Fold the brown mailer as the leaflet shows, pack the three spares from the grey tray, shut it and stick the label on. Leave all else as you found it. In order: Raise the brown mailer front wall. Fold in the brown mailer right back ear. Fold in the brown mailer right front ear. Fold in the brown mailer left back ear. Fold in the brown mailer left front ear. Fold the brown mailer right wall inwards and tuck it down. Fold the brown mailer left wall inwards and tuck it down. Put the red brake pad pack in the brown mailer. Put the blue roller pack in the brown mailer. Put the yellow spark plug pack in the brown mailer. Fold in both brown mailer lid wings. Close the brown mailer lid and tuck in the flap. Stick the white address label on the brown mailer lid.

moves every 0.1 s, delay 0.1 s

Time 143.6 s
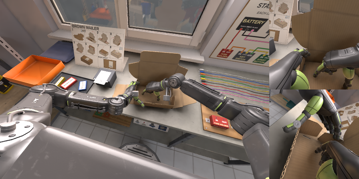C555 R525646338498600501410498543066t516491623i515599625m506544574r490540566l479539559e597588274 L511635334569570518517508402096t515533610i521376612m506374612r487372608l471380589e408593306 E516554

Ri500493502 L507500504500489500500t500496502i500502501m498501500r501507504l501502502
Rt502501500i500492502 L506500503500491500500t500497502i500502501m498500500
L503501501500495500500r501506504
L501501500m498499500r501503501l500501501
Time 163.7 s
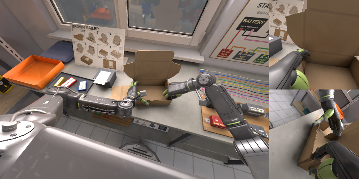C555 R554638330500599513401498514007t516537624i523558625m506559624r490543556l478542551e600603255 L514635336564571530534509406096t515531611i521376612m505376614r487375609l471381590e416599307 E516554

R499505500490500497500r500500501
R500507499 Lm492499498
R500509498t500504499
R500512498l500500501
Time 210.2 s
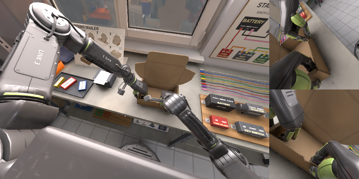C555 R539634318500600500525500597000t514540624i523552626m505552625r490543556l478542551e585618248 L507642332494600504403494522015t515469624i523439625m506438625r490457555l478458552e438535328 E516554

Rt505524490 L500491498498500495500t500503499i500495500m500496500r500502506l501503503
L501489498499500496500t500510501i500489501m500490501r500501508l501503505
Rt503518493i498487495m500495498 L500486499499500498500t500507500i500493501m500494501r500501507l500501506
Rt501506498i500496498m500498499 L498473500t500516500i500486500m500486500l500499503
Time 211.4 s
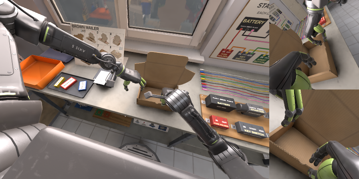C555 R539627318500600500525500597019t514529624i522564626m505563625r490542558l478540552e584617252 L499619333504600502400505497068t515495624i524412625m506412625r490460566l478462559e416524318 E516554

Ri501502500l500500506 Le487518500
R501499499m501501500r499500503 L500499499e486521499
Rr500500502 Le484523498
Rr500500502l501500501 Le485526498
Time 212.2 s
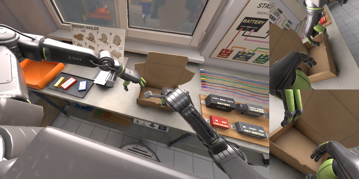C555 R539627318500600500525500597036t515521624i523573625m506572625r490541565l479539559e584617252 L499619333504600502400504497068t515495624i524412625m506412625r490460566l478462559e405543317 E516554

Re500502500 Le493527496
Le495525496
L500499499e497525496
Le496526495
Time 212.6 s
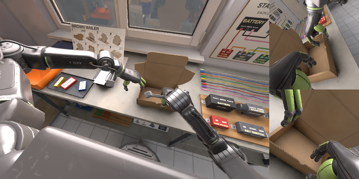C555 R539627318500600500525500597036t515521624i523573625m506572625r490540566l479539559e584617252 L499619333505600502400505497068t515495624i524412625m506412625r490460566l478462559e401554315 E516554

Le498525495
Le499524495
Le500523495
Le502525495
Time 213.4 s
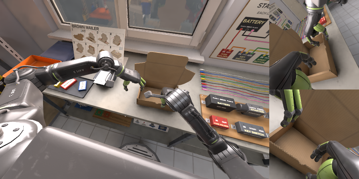C555 R539627318500600500525500597036t515521624i523573625m506572625r490540566l479539559e584617252 L499619333505600502400505497068t515495624i524412625m506412625r490460566l478462559e401576311 E516554

R502496498500499500500t500493500i500506500m500507500 L499498499501499500500e505525491
R510482498501495500500t500484500i500515500m500516500 L494496499501493499500e497513489
R521471497502490501500 L489494499500487498500e488505486
R527476495502487501500 L488493499501486497500e493520480
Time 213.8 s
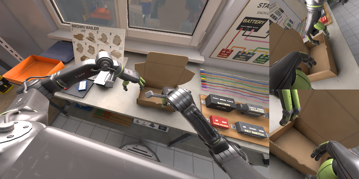C555 R541624317500600500521500598049t515515624i523579626m506579625r490540566l479539559e586615252 L498618333505600502400506492068t515495624i524412625m506412625r490460566l478462559e402586306 E516554

R529487495502485501500 L489493498501487498500e510547473
R532491495503484501500 L487493499501485498500e526561466
R535492494503483502500 L485493500501484497500e534558464
R535492494503482502500 L484494500500483498500e536547468
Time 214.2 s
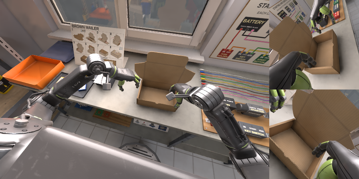C555 R553616316499600504499496600067t515505624i523588625m506588625r490540566l479539559e600610244 L492615333509599505405510470068t515495624i524412625m506412625r490460566l478462559e405603295 E516554

R535491494504482501500 L484494499500483498500e537537473
R535491494504482501500 L488495499500488498500e528523482
R535492494503483501500 L496497499500495500500e513509494
R535491495503482501500 L500498500
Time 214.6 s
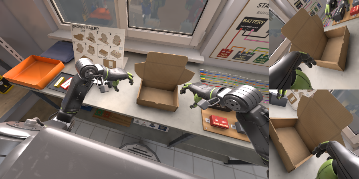C555 R568613313496600509472491595068t515505624i523588625m506588625r490540566l479539559e614600230 L485613334512599507415514449068t515495624i524412625m506412625r490460566l478462559e418619282 E516554

R534491495503482502500
R524493496503487501500
R511496497
R501499498500499500500
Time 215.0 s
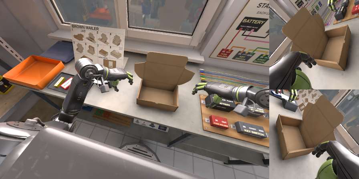C555 R582609311493599512450486585068t515505624i523588625m506588625r490540566l479539559e621591220 L485613334511599507415513448068t515495624i524412625m506412625r490460566l478462559e419619282 E516554

hold
hold
hold
hold
R498499500
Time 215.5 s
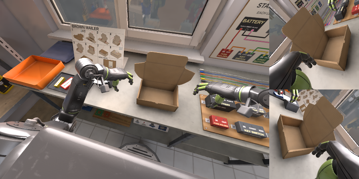C555 R583609311493599512449486585068t515505624i523588625m506588625r490540566l479539559e621591219 L485613334511599507415513449068t515495624i524412625m506412625r490460566l478462559e419619283 E516554

hold
hold
hold
R499499499 B500505500
B500518500
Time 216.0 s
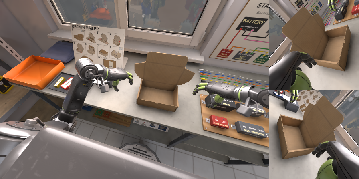C555 R582609311493599512449486585068t515505624i523588625m506588625r490540566l479539559e621591220 L485613334511599508415513449068t515495624i524412625m506412625r490460566l478462559e419619283 E516554

B500533500
B500544500
B500547500
B500542500
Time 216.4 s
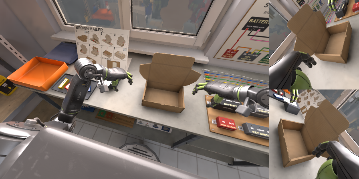C555 R581610312492599512449486585068t515505624i523588625m506588625r490540566l479539559e619591221 L484613334511599508415513448068t515495624i524412625m506412625r490460566l478462559e417619283 E516554

B500528500
B500511500
hold
hold
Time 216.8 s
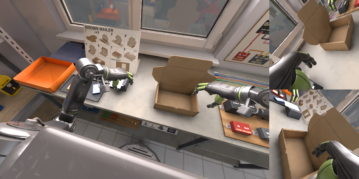C555 R584609311493599511449487585068t515505624i523588625m506588625r490540566l479539559e624591218 L487613333512599507415514449068t515495624i524412625m506412625r490460566l478462559e422619282 E516554

hold
hold
hold
hold
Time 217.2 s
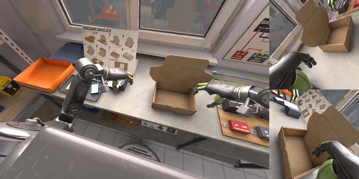C555 R582610311492599512449486585068t515505624i523588625m506588625r490540566l479539559e620591220 L485613334511599508415513449068t515495624i524412625m506412625r490460566l478462559e418619283 E516554

hold
hold
hold
L483500504502507501500t500504500i500496500m500496500
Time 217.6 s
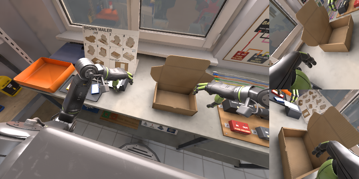C555 R582609311493599512449486585068t515505624i523588625m506588625r490540566l479539559e621591220 L485613334511599507415513449068t515495624i524412625m506412625r490460566l478462559e419619283 E516554

L467500509504515502500
L460500512505517502500
L461500512506517502500
L462500511506517502500i500499500
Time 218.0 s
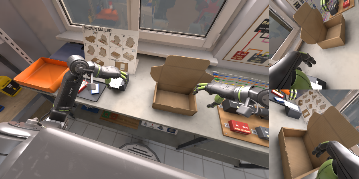C555 R582609311493599512449486585068t515505624i523588625m506588625r490540566l479539559e621591220 L474613338511599510407514465075t515498624i524409625m506408625r490460566l478462559e410615282 E516554

L462500511505517503500
L462500511505517503500
L463499511506517503500
L462500511505517503500e488487505
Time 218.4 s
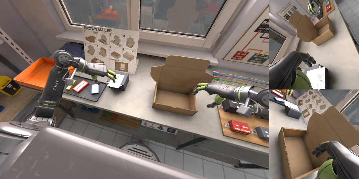C555 R582609311493599512449486585068t515505624i523588625m506588625r490540566l479539559e621591220 L458614343511598516401513491076t515499624i524408625m506408625r490460566l478462559e401609282 E516554

L462501511505517503500e488485506
L461503512505517503500e480477505
L459504513506517503500e479474505
L455507513506516502500e480472505
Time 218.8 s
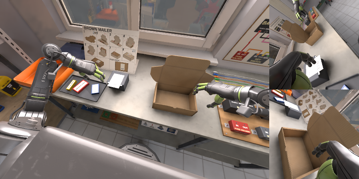C555 R582609311493599512449486585068t515505624i523588625m506588625r490540566l479539559e621591220 L441615349513597520402509518076t515499624i524408625m506408625r490460566l478462559e394601284 E516554

L454511514505516502500e482470506
L454513514505515503500e486471510
L455514514505513503500e491475512
L459514513504511503500e498482514
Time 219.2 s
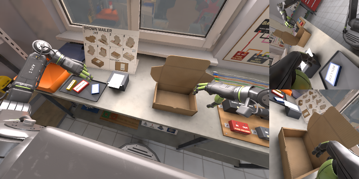C555 R582609311493599512449486585068t515505624i523588625m506588625r490540566l479539559e621591220 L421619356516596524409504542076t515499624i524408625m506408625r490460566l478462559e387589287 E516554

L466511510503509502500e503488515
L481506505502506501500e502492509
L494501501501502501500e500497503
hold
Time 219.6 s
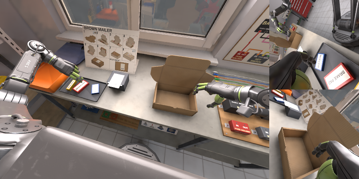C555 R582609311493599512449486585068t515505624i523588625m506588625r490540566l479539559e621591219 L407624360518595526416501554076t515499624i524408625m506408625r490460566l478462559e387582292 E516554

hold
hold
hold
L498517498t500498500i500501500m500501500
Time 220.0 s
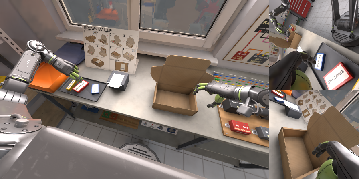C555 R582609311493599512449486585068t515505624i523588625m506588625r490540566l479539559e621591220 L407624361517595526416500554076t515499624i524408625m506408625r490460566l478462559e387582292 E516554

L495534497500499500500t501493500i500503500m500503500r500500499l501499499
L496538497t500498500i500501500m500501500r500499500l500499500
L498534498t500494500i500503500m500504500r500500499l500499499
L499527499t500498500i500501500m500501500r500500501l500500501
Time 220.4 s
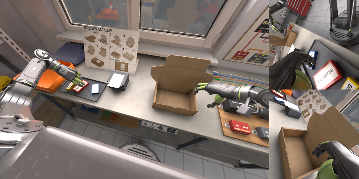C555 R582609311493599512449486585068t515505624i523588625m506588625r490540566l479539559e621591220 L405638360517595526416501554070t515495624i524410625m506410625r490460565l479461559e388586292 E516554

L500519499t500494500i500503500m500503500r500500499l500500499
L500510499501499501500t500502500i500501500m501500500r500500501l500500501
hold
hold
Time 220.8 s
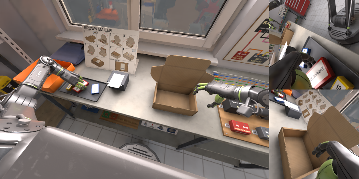C555 R582609311493599512449486585068t515505624i523588625m506588625r490540566l479539559e621591220 L405646360517595526415500553065t515492624i524412625m506412625r490460566l478461559e390589292 E516554

Lt500496500i500505500m500505500
hold
Li500505500m499505500
Lt500496500i500505500m500505500
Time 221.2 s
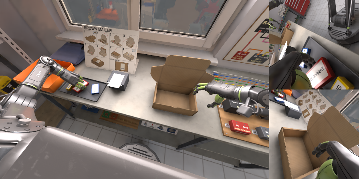C555 R582609311493599512449486585068t515505624i523588625m506588625r490540566l479539559e621591220 L405645360517595526415500553060t515490624i523415625m507416625r490460566l478461560e390589292 E516554

Lt500496500i500505500m500505500
Lt500496500i500505500m500501500
Lt500501500i500505500m500499500
Lt500497500i500501500m500502500r500500499l501500499
Lt500492499i500503500m500505499r500500497l501500498
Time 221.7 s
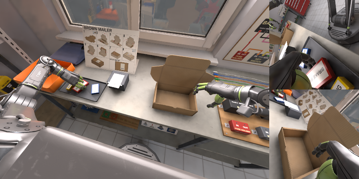C555 R582609311493599512449486585068t515505624i523588625m506588625r490540566l479539559e621591220 L405645360517595526415500553056t515490625i523419625m507418626r490460566l478461560e390589292 E516554

Lt501487499i500504500m500507499l501500497
Li500505500r500500497
Lt501488499i500507500m500507499r500500497l501500497
Lt500488499r500500497
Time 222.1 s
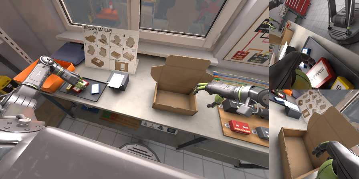C555 R582609311493599512449486585068t515505624i523588625m506588625r490540566l479539559e621591220 L405645360517595526415500553054t515488624i523419626m507419625r490460563l479461557e390589292 E516554

Li500507499r500500497l500500498
Lr500500497l500500498
hold
Li499506500r500499497l500499498
hold
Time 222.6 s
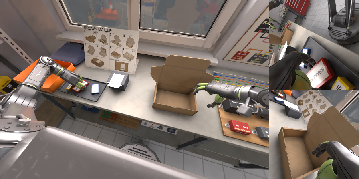C555 R582609311493599512449486585068t515505624i523588625m506588625r490540566l479539559e621591220 L405645360517595526415500553053t515488624i524420625m507419625r491460558l479460553e390589292 E516554

hold
R515499494t500489500i500511500m500511500 L501484499500500500500r499499499l500499499
R530499489t500483499i500516500m500518500 L501467499
R535499486500501500500t500485499m500516500 L501453499
R535500485t500492499i500507499 L504449497i500506499r500498499l500499499e492487498
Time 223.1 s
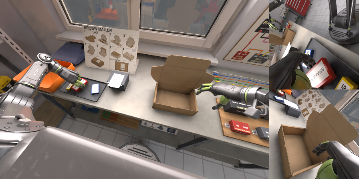C555 R589609309493599512449486585087t515496624i524598626m506598625r490540566l479539559e623588215 L405639360516595526415500553053t515488624i523420626m507419625r490459557l478459552e388586291 E516554

R535500486501501500500i500503499 L516453495500499500500e493491495
R532500488 L530463493500498500500
R520500492 L543477490500497499500
R507499497 L550491488500496499500
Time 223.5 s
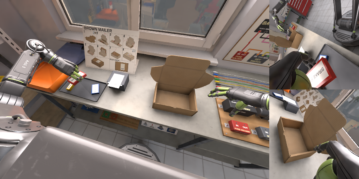C555 R603610303493599513450486585096t515488623i523604625m506606625r490540566l479539559e624582206 L412620358515595527414499552053t515488624i524420625m507419625r490457556l478458551e385582289 E516554

L552498488500496499500
L552498489500496499500
L553498488500496499500e508514502
L552498488500496499500e511516504
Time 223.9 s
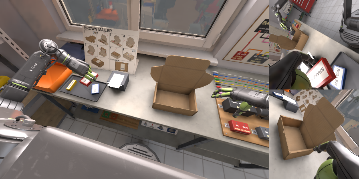C555 R605609303493599512450486585096t515488623i523603625m506606625r490540566l479539559e624581205 L434618353514595528411499546053t515488624i524420625m507419625r490457556l478458551e384585286 E516554

L553498488500496499500
L553498488500496499500
L552498488500496499500
L552498487500496499500
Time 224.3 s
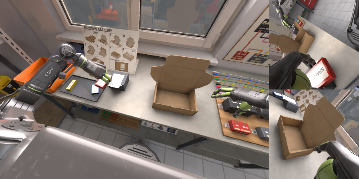C555 R605609303493599512450486585096t515488623i523603625m506606625r490540566l479539559e624581205 L457617348512595528409499541053t515488624i524420625m507419625r490457556l478458551e390591289 E516554

L551498487500497499500e526517515
L551498488500497499500e530518516
L551498488500496499500
L552498488500496500500
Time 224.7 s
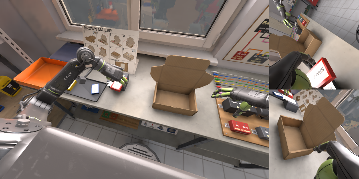C555 R605609303493599512450486585096t515488623i523603625m506606625r490540566l479539559e624581205 L480617342511595529407500536053t515488624i524420625m507419625r490457556l478458551e401598296 E516554

L551498488500496500500
L551499489500497499500
L552500489500497499500
L551500490
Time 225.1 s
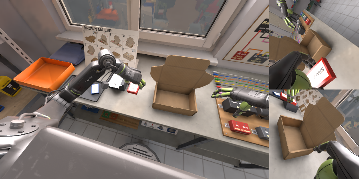C555 R605609303493599512450486585096t515488623i523603625m506606625r490540566l479539559e624581205 L503617337509595529405500530053t515488624i524420625m507419625r490457556l478458551e418604303 E516554

L550500491500498499500
L550501491
L551502491500499499500
L551502492
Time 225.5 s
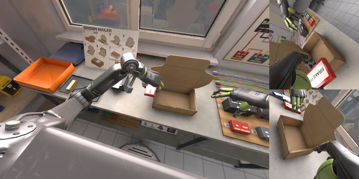C555 R604610303493599512450486585096t515488623i523603625m506606625r490540566l479539559e624581205 L526618333508595529404500527053t515488624i524420625m507419625r490457556l478458551e437607308 E516554

L550502492501499500500
L551502492501498500500
L551502492
L549505492500499499500
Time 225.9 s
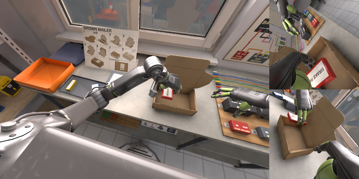C555 R604610303493599512450486585096t515488623i523603625m506606625r490540566l479539559e624581205 L549619329507595530403499525053t515488624i524420625m507419625r490457556l478458551e458606308 E516554

L542517493t502487499e527490500
L532529495e513489505
L515540499500499499500e503500499
L503545500e497511491
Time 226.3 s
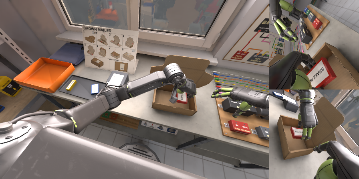C555 R604609303493599512450486585096t515488623i523603625m506606625r490540566l479539559e623581205 L568627326506595530403499524053t516488625i524420625m507420625r490457556l478458551e470601308 E516554

L498540500e496513490
L498530500t499488499m499506499e498509492
L498514499
L498503499
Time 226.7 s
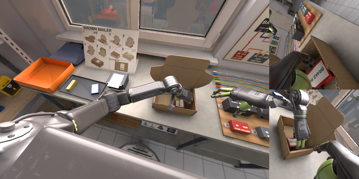C555 R604609303493599512450486585096t515488623i523603625m506606625r490540566l479539559e624581205 L569644326507595530403500523053t516488625i524420625m507420625r490457556l478458551e470605305 E516554

hold
hold
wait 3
L498498500
hold
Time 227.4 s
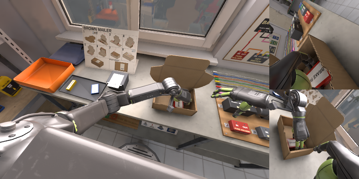C555 R604610303493599512450486585096t515488623i523603625m506606625r490540566l479539559e624581205 L569646326507595530403500523053t515488625i524420625m506420625r490457556l478458551e469606304 E516554

hold
hold
Lt500494500i500503500m500503500
Lt499500500i500500501m500501500
Lt500502500i500498500m500498500
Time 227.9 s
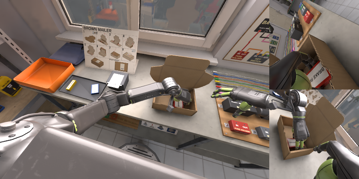C555 R604609303493599512450486585096t515488623i523603625m506606625r490540566l479539559e624581205 L569645326507595530403500523054t515488625i524419625m506419626r490457556l478458551e469606304 E516554

Lt500504500i500496500m500496500
Lt500506500i500492500m500492500r500501502l500501501
Li500494500r500503504l501502504
Lt500503500m500496500r500501505l500501503
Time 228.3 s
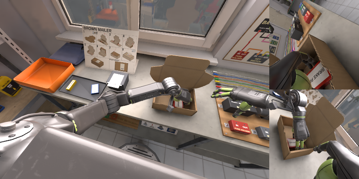C555 R604609303493599512450486585096t515488623i523603625m506606625r490540566l479539559e624581205 L569645326507595530403500523065t515493625i524413626m506413626r490458557l478458551e469606305 E516554

Lr500501503l501502505
Lr500500502l500500503
Lr500500502l500500503
L499492499t500499500r500500502l500500502
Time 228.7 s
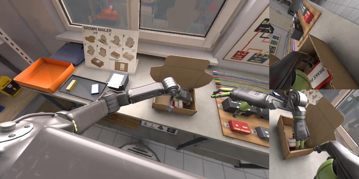C555 R604610303493599512450486585096t515488623i523603625m506606625r490540566l479539559e624581205 L569645326507595530403500523069t515495625i524412626m506411626r490459561l478460557e469606305 E516554

L499478499r500500502
L498463500r500500502
L498453500r500500502l501500501
L492453500t500501500i500499500r500500502
